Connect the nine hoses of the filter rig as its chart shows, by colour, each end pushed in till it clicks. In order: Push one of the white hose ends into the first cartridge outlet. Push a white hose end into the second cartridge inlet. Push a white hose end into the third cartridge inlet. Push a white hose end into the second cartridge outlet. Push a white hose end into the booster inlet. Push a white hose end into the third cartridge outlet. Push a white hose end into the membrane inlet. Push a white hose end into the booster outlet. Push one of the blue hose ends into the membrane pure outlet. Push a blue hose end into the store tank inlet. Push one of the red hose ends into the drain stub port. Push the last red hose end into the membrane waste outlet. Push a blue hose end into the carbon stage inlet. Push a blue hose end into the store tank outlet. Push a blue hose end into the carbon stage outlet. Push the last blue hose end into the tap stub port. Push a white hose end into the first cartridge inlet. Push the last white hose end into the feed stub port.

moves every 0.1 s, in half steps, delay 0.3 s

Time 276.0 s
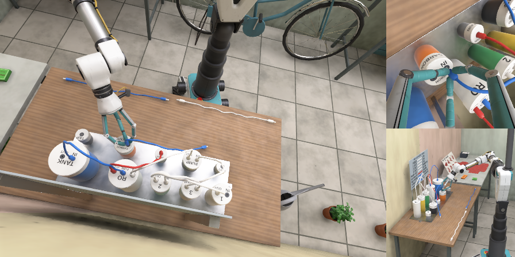C567 R459694312527581448529442424009t500491697i510504698m489505698e416609435

R500506504t500504499i474494489m526492488
R499512506
R499514506i475495490m525493490
R499516506
R500514504
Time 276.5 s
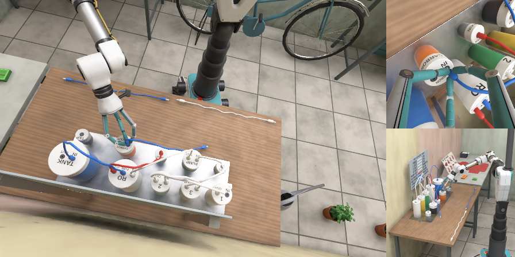C567 R459695312527581448529441424008t500491697i510504698m489505697e416608435

Ri474495489
hold
R502500502
R504496500t500502499i481495492m519494492
Rt500501500i493498498m506498498
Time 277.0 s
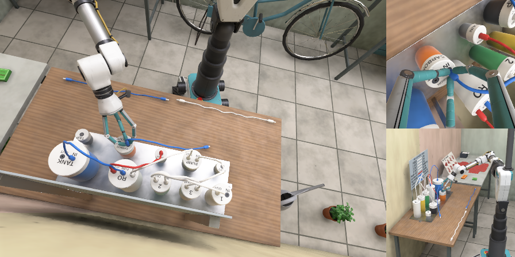C567 R459696312527581448529441425008t500492697i510505698m489505698e417608435

R504496500t500499500i500501500m500501500
Rt500499500i501501500m499501500
Rt500498500i501501500m499501500
Rt500498500i501501500m499501500
R504494500502500500500t500498500
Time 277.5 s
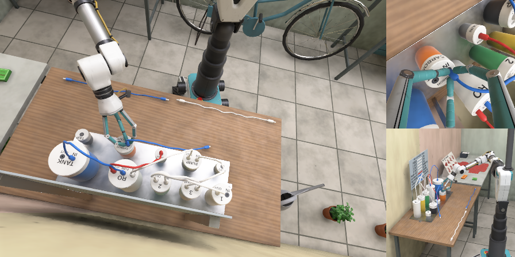C567 R459696312527581448529442424011t500491697i512506698m488506698e417608435

R504486497511494507500
R507474491522490517500m501499500
R510466487531484526500e514478421
R510464487535484528500e521476414
R509472491526488521500e518482434
Ri499500500e513488461
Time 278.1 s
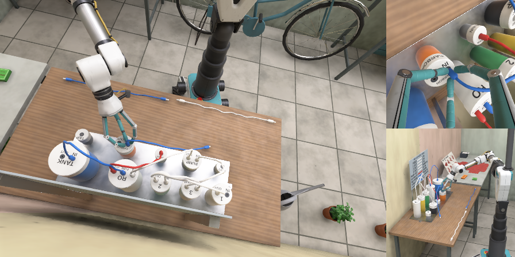C567 R459695311526584453532446422015t500489697i513507698m487507698e417607431

R504490502t500502500
Rt500496502i500501502m500501502
Rt500495502i498499502m502500502
Ri498499501
Ri495497500m505498500
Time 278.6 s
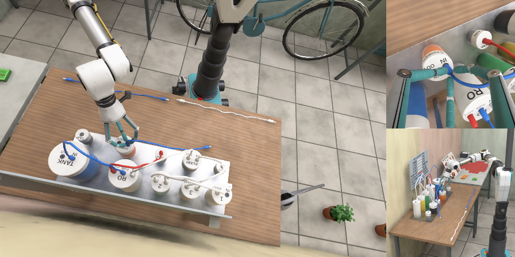C567 R459691311517593468544464418014t500488698i513507698m488506698e419604420

Ri495497500m505497500
Ri495497500m505497500
R502498502i495497500m505497500
Rt500503499i496498498m504498498
Rt500509497i489494495m511494495
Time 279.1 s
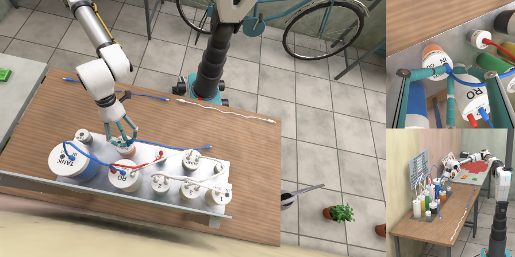C567 R459691310517593468544464418012t500483700i509505700m492505700e419604420

Rt500515495i481489491m519490491
Rt500517494i476487488m524487488
Rt500510497i482491492m517491492
R502500502t500503500i489495496m510495496
R500506504t500502500i490495496
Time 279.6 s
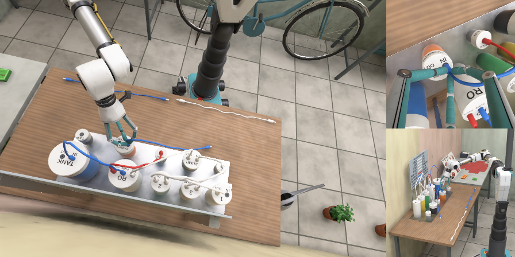C567 R459691310517593468544464418006t500487698i507503700m493503700e419604420

R497512506
R497518508
R497522508502500500500
R497526510
R495530509
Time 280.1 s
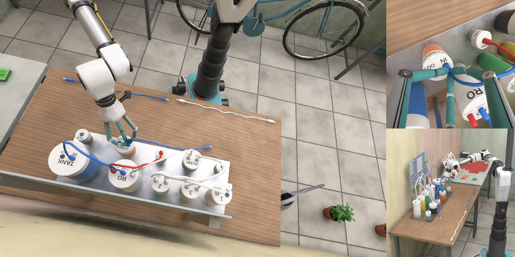C567 R459691311517593468544464418005t500489698i507503700m494503700e419604420

R495532509
R495532509
R495528509
hold
R497524510
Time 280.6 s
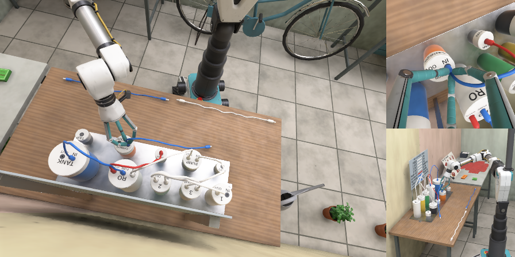C567 R459693311517593468544463418005t500491697i507506699m494506699e419604420

hold
hold
R500506504
R502490502i490491496m509491496
R502488500t500497501i494494498m504494498
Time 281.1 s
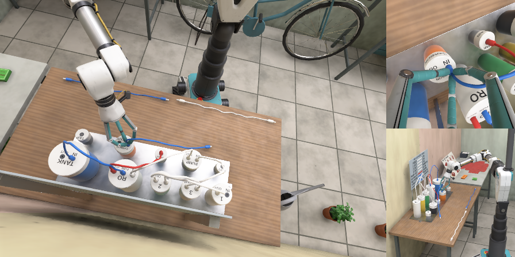C567 R458693311517593467544463418006t500492697i508507699m494507699e419604421

Rt500492502i503500499m495500499
R501492504t500490502i509504500m489504500
Rt500491502i510505500m488505501
Ri508504500m492504501
Ri503501500
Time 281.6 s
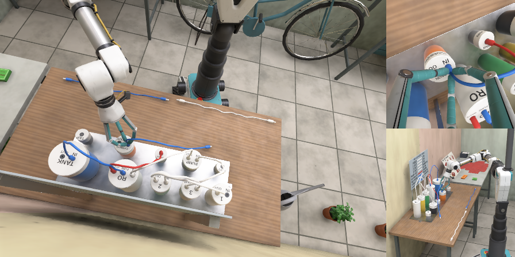C567 R458693311517593469544464418008t500488698i508506700m494505699e419604420

hold
hold
hold
hold
R499488510t500499500i501500500m499501500
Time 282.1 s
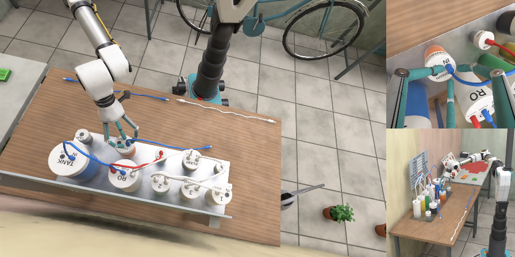C567 R458692311517593469544465418029t500480700i518510699m482510700e419604420

R494476519
R486462533
R485452542
R491446553500498500500
R507442561502494500500
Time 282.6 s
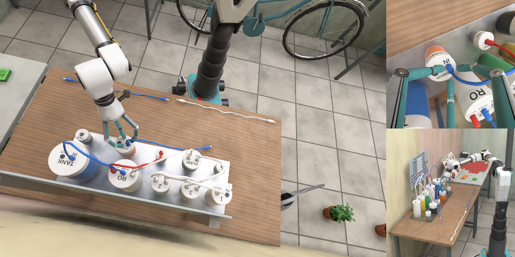C567 R458691312517594469544465418030t500479700i519510699m482511700e419604422

R543452562504490500500
R579466558504488500500
R613486548506484501500
R628502540506482503500
R637510533508480503500
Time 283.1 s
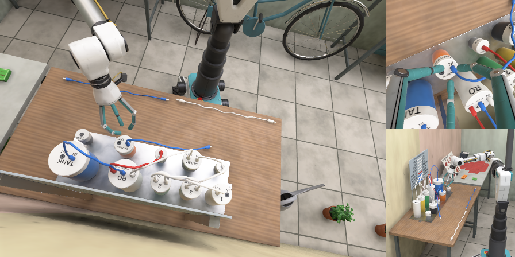C567 R458681322518594469546465419030t500479700i519510699m481511700e417607432

R637516529508478503500
R640520523508478501500
R638524521508478501500e527480409
R637530513508478501500e535478397
R636538509508476501500e546476389
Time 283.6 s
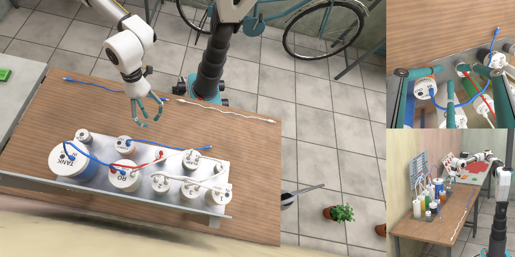C567 R482681331519595476557469424030t500479700i519510699m481511700e418604425

R633548500506476503500
R630554492506478503500
R626562487506480503500
R623566483506482503500
R615570480504482502500e588512394
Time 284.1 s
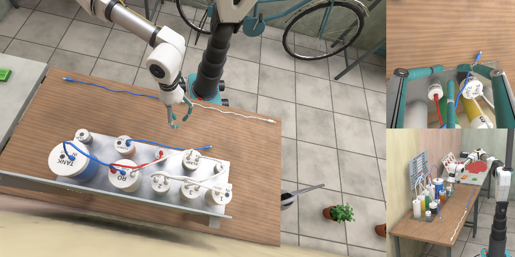C567 R510688333521597484569474432030t500479700i519510699m481511700e426600403

R604570476504484502500e588520406
R582570474502488500500e573524428
R560566473502492500500
R537560474
R521548478
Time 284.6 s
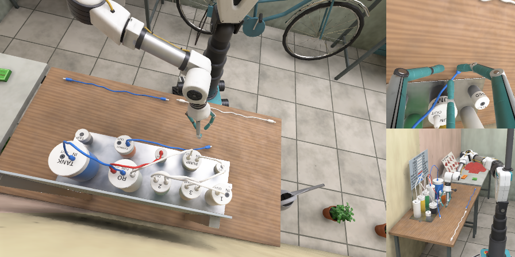C567 R532701330520598491577478440030t500479700i519510699m481511700e444601378

R510530485
hold
hold
hold
hold
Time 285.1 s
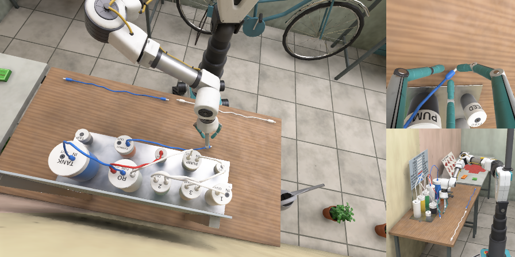C567 R542714324520598493580480444030t500479700i519510699m481511700e454606370

R502484502502508502500
R501470504504516502500
R501464504507528505500
R500468504511538507500
R500474502513544508500
R502478502515546508500e513484490
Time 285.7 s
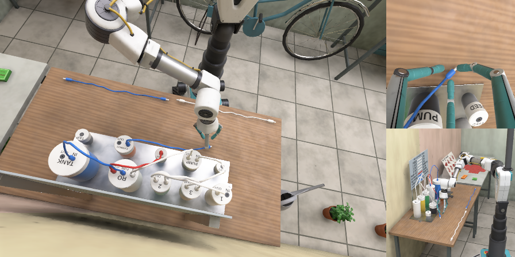C567 R542713324519598493578480441030t500479700i519510699m481511700e454606370

R500478502515546506500e515484490
R500478502516546504500
R502480502516546504500
R500482502516546502500
R500484500516546502500
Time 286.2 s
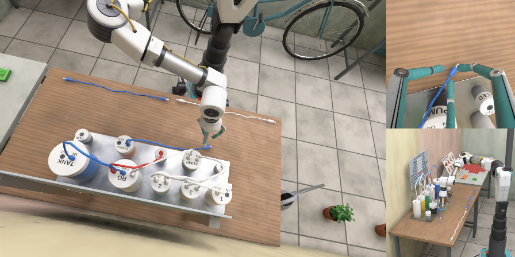C567 R541708324514599497558490419030t500479700i519510699m481511700e457603368

R500482498516546500500
R499482496516546498500
R500484496516546498500e500492500
R499488494515548496500
R499488490515548496500
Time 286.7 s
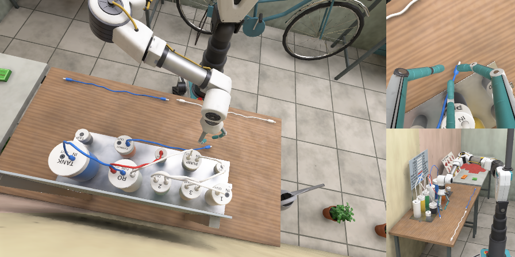C567 R541705325512599504529500404030t500479700i519510699m481511700e458602367

R499490488515546494500
R499492488515546492500
R499496488513546492500
R499498488513546492500
R499500488511546489500
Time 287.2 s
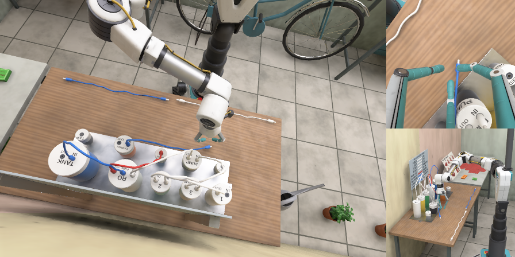C567 R541702323518598510496511401030t500479700i519510699m481511700e458601367

R499500488511546489500
R499502488509548489500e478508515
R497504490510546487500e480508514
R499506490508546487500
R499508490508546487500
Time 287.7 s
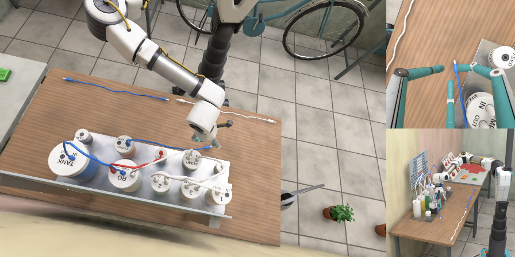C567 R541702320528595512466521408030t500479700i519510699m481511700e455603369

R501510492506548487500
R500516496506546487500
R502524500504542486500
R503534504501534488500
R505540507501524492500
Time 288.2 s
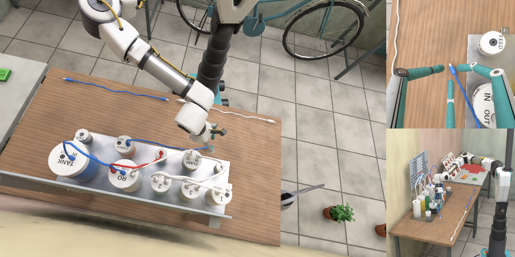C567 R542704317540592506441531426030t500479700i519510699m481511700e451605372

R505542509
R505530507
hold
hold
hold
